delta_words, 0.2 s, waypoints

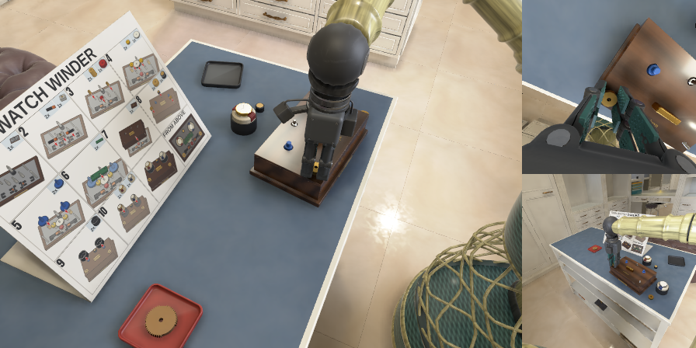R 118 566 513, 0 100 -1, 24 1 97, 22. Base. Camera 653, 2 76 65, 100 -3 0

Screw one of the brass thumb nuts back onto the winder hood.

R down 1 cw 27 close 13 B500500500
